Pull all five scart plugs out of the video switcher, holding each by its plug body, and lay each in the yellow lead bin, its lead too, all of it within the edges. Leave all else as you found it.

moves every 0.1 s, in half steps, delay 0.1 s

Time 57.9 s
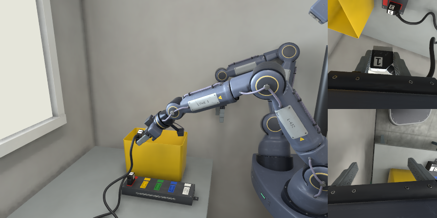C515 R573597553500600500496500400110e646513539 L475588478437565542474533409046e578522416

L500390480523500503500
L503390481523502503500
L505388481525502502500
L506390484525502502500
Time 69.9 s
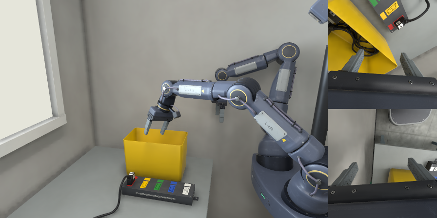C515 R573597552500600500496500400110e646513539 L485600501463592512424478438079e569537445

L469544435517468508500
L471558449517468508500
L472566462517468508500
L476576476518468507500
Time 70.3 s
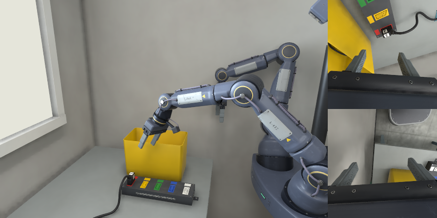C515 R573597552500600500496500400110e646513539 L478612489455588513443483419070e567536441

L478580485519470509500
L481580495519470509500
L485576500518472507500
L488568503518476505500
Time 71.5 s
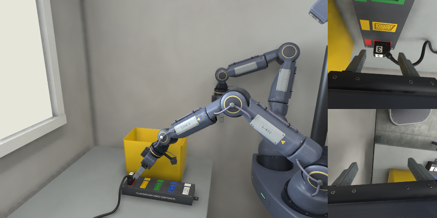C515 R573597553500600500496500400110e646513539 L469642488443581515475500403070e560552452

L474538505
L480530504
L486520502501500502460
L491512500501500502460
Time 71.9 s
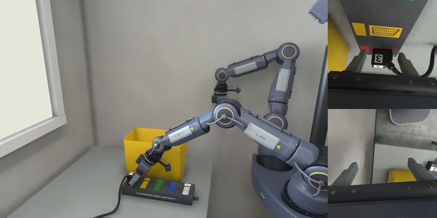C515 R573597553500600500496500400110e646513539 L463650489443581514475499403070e556560453

L497504499500502500460
L502500499500502500460
L502498499500500500460
L502498499500500500490
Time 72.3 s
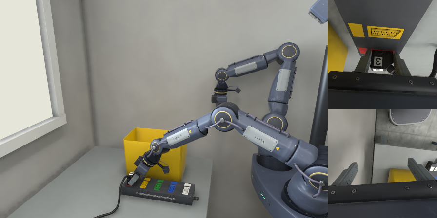C515 R573597552500600500496500400110e646513539 L462651490443581514475499403046e556561452

L502498499500500500490
L502498499501500502490
hold
hold
hold
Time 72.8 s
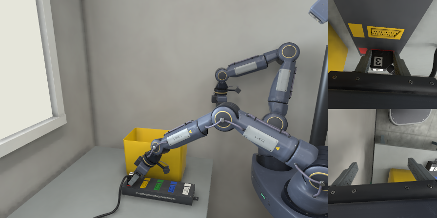C515 R573597553500600500496500400110e646513539 L462651490443581514475499403046e556561453

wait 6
L502490499502500499500
L502482499
L502468499502498499500
L502452499
L502424499
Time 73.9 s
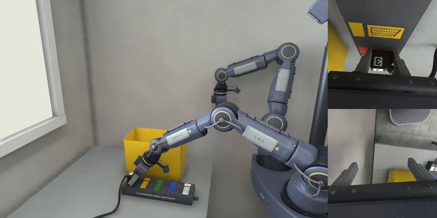C515 R573597553500600500496500400110e646513539 L462651490445582514475500403046e556561452

L502410499503500503500
L499410492510500502500
L494396485518500507500
L494388481523500507500
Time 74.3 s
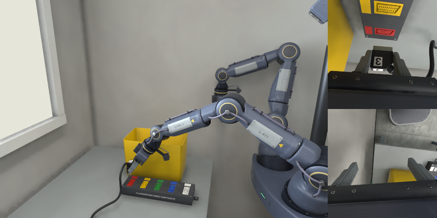C515 R573597553500600500496500400110e646513539 L462629489442579519475505403046e560547444

L498390481523500507500
L497390479525500507500
L496388480525500507500
L497388477525500507500
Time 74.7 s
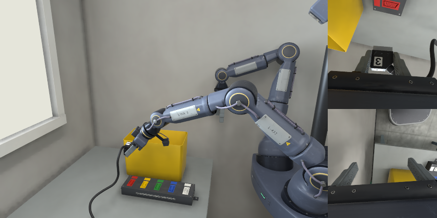C515 R573597553500600500496500400110e646513539 L461605485438571533475522406046e564536430

L498388477525502507500
L500388476525502507500
L500388476525500507500
L501386478525500507500
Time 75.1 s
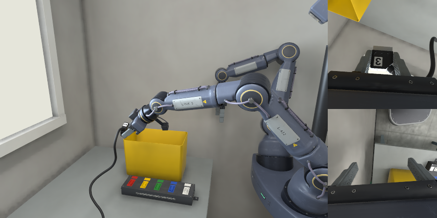C515 R573597552500600500496500400110e646513539 L460581480435561546473538411046e568530417

L504388479526502504500
L507386482526502504500
L510386483525502507500
L514384487525502507500
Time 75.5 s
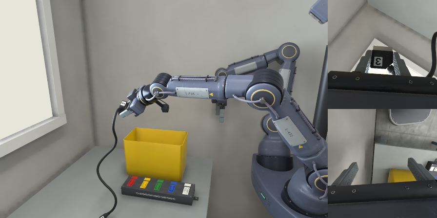C515 R573597552500600500496500400110e646513539 L461556476434549557471554421046e571527409

L516386491527502506500
L518386492527502506500
L522388495527504506500
L524386500527504506500
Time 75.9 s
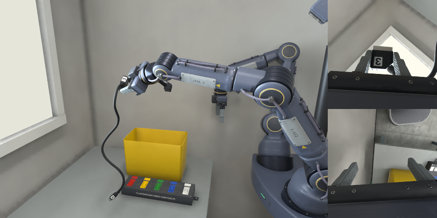C515 R573597552500600500496500400110e646513539 L464531474433534566468567433046e575525405

L528386505527502506500
L534390513526502504500
L539388520527502506500
L543398533524504505500
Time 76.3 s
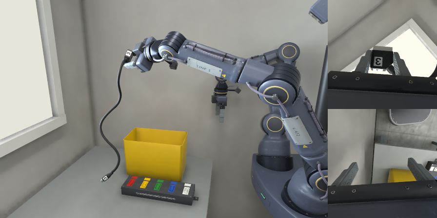C515 R573597552500600500496500400110e646513539 L470507476434518573464578448046e577523406

L548404544523504503500
L554418557522502501500
L556428567521500502500
L557446575516500502500
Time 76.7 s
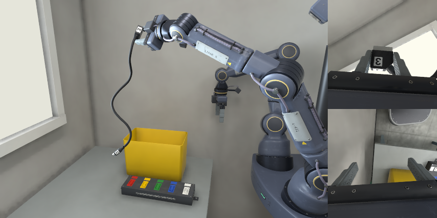C515 R573597552500600500496500400110e646513539 L481488487435504576463585463046e582520412

L560458583515500500500
L561474589513500499500
L562484591512500497500
L559490590510498498500
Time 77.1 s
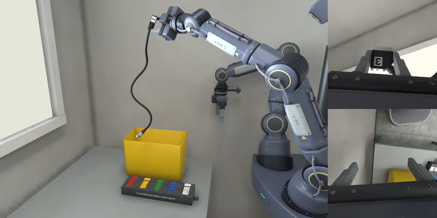C515 R573597552500600500496500400110e646513539 L492480503435497576463589472046e587517418

L558494588510498498500
L554494583510500498500
L548494575508500499500
L543496562508500499500
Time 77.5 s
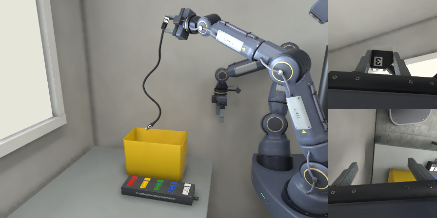C515 R573597553500600500496500400110e646513539 L505479525435493575466592479046e595515432

L539494555508500499500
L533494545
L527496536504500498500
L520496526
